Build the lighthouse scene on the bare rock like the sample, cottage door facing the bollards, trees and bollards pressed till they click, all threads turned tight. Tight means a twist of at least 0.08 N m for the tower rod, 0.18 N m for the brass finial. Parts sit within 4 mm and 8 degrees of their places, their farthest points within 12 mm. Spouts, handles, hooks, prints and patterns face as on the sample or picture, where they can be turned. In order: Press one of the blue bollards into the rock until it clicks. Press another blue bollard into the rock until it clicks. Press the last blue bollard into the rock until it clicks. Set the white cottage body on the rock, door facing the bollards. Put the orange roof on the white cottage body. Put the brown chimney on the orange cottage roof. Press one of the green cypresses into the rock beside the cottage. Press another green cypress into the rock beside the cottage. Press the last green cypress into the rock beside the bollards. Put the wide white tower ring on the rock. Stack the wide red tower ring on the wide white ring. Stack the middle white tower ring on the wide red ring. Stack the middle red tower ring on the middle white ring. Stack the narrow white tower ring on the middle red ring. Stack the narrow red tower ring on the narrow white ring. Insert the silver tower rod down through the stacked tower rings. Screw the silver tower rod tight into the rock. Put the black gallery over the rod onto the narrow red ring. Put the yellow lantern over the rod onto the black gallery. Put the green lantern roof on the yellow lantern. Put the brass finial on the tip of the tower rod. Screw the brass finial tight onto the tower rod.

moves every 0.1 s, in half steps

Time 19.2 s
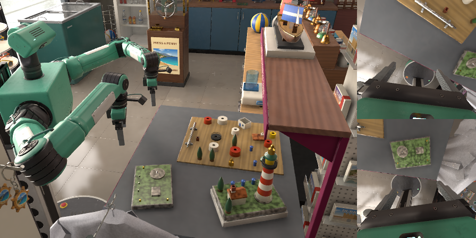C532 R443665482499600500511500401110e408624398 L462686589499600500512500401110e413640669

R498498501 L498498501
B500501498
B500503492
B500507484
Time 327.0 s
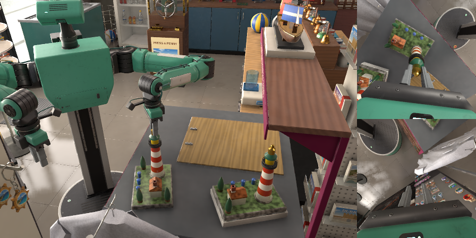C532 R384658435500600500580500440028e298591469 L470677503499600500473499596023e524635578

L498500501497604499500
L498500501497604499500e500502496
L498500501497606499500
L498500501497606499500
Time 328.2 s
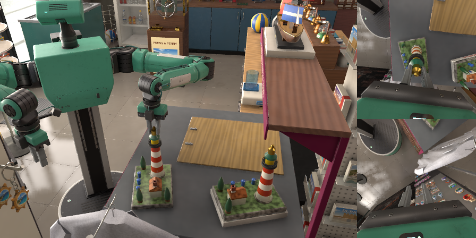C532 R384658435500600500580500440028e298591469 L470677503499600500596501471023e524636578

hold
L499500503500500500500
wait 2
L498500501500500500514
hold
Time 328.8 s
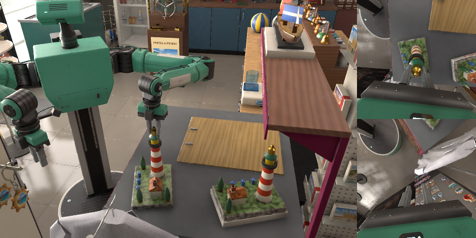C532 R384658435500600500580500440028e298591469 L470677503499600500596501470036e524637578

L499498503
hold
L498498501499492498500
L498498501500454500500
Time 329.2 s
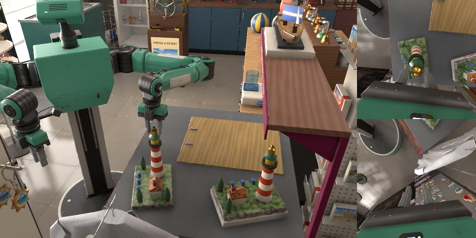C532 R384658435500600500580500440028e298591469 L470677503500600500596500473037e524637578

L498498501498416501500
L499498503498398501500
L499498503500394500500e501494497
L498498501501394502500
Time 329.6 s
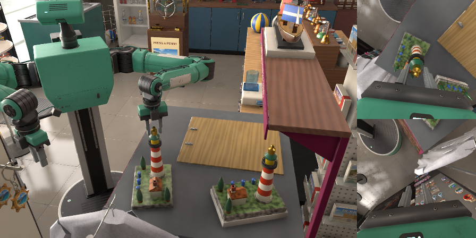C532 R384658435500600500580500440028e298591469 L470678503500600499591501541037e524636578

L498498501500394500500
L497498502500394500500
L498498504500394500500e501496497
L499498503499394503500
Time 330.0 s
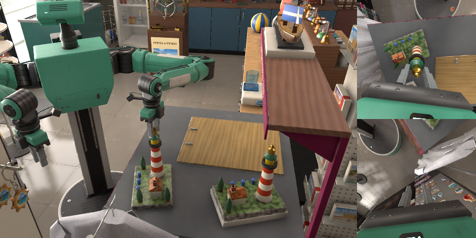C532 R384658435500600500580500440028e298591469 L470677503500600500536500593037e524636578

L499498503498392501500
L498498501500392500500e499498494
L498498501501394502500
L498498501501394502500
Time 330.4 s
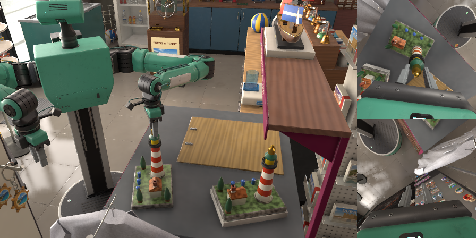C532 R384658435500600500580500440028e298591469 L470677503499600499458500591037e524635578

Re506504499 L499498503500394500500e499494498
L499498503500394500500
L499498503498394501500
L498500501499394503500
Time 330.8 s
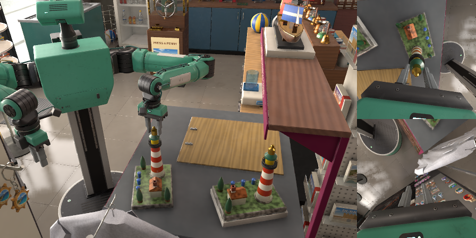C532 R384658435500600500580500440028e298591470 L470677503500600499406500534037e524635579

L498498501501394502500e500498496
Re505504497 L498498501501394502500
Re503508498 L498498501500394500500e499492498
L499500503500394500500
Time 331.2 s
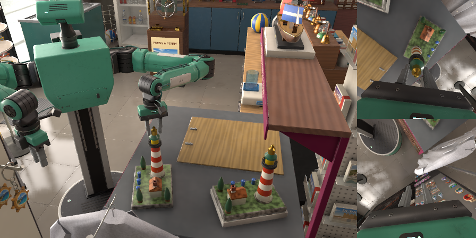C532 R384658435500600500580500440028e298592469 L470678503500600500410499457037e524634579

L497496502498394501500
L498498504498394501500
L499498503501392502500e498492497
L498498501501392502500
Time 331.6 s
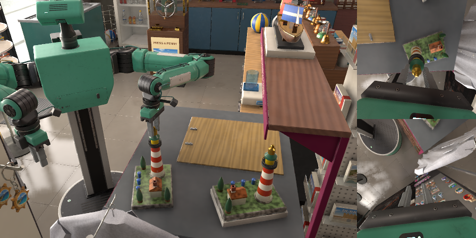C532 R384658435500600500580500440028e298592469 L470677503500600500467500405037e524633579

L498498501498394501500
L498498501498394501500
L499498503500402500500
L499498503500438500500
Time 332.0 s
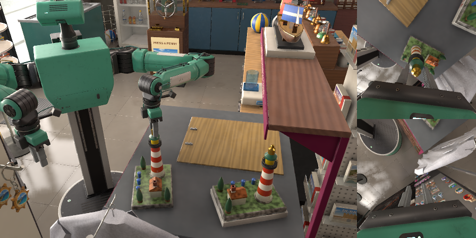C532 R384658435500600500580500440028e298592469 L470677503500600500542500409037e524633579

L498498501500476500500
hold
L498498501500502500462
hold
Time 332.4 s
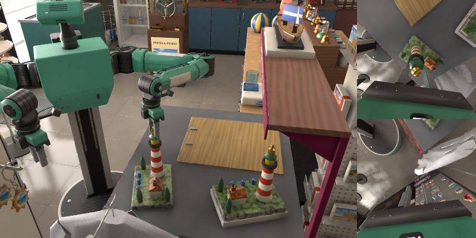C532 R384658435500600500580500440028e298592469 L470677503500600500552500414027e524633579

hold
hold
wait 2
L499500503500544500500e498494497
L499500503500588500500
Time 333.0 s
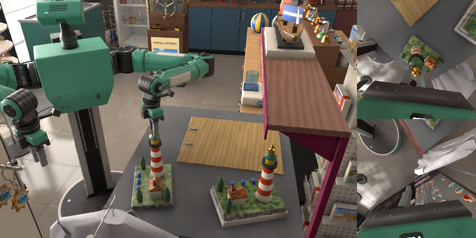C532 R384658435500600500580500440028e298592469 L470677503499600500540500408024e524632579

L499500503499606498500
L498500501499606498500
L498500501499606498500
L498500501499608498500e497500495
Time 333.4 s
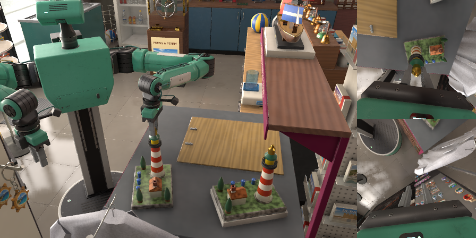C532 R384658435500600500580500440028e298591469 L470677503499600500464500407024e524634579

Re505502497 L498500501499608498500
L498500501499608498500e500506496
Re505496497 L498500501500608500500
L498500501500606500500e500510496
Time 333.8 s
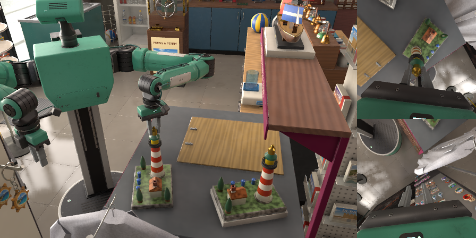C532 R384658435500600500580500440028e298591469 L470677503499600499408499462024e524634579

Re506508499 L498500501499606498500
L498500501499608498500e498498497
L498500501501608497500
L498500501501608497500
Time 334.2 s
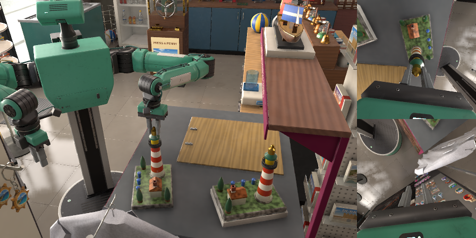C532 R384658435500600500580500440028e298591469 L470677503499600500408499539024e524634579

L498500501499608498500
L498500501499608498500e498502497
L498500501499608498500
L498500501499608498500
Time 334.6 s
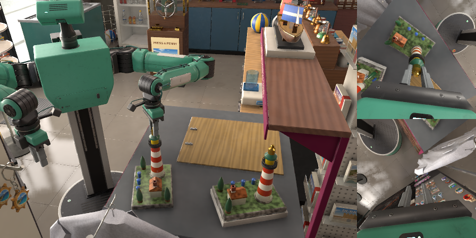C532 R384658435500600500580500440028e298591469 L470677503499600500463500593024e524635579

L498500501499608498500
L498500501499608498500e501502497
L498500501499608498500
L498500501497608499500
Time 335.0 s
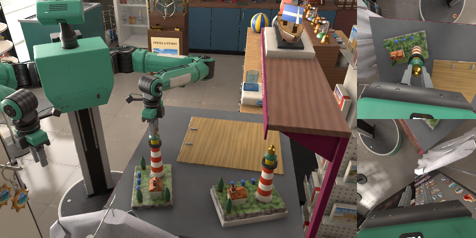C532 R384658435500600500580500440028e298591469 L470677503499600500541500591024e524636578

L498500501497608499500e501500497
L498500501499610498500
L498500501499610498500
L498500501499606498500
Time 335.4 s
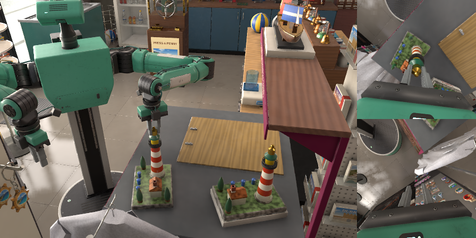C532 R384658435500600500580500440028e298591469 L470678503499600500594501535024e524636578

L499500503499590498500
L499500503497570499500e501498502
L499500503499548498500
L498500501500530500500
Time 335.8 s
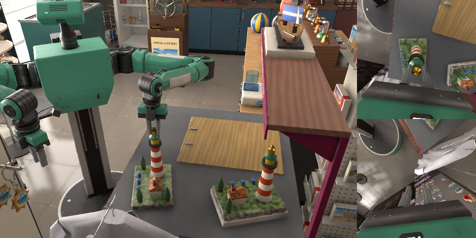C532 R384658435500600500580500440028e298592469 L470678503499600500599501484024e524636578

L498500501500516500500
hold
hold
L499500503500504500514
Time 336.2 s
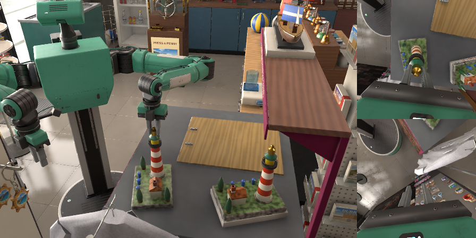C532 R384658435500600500580500440028e298592469 L470678503499600500598501478024e524636578

hold
hold
hold
L498494501
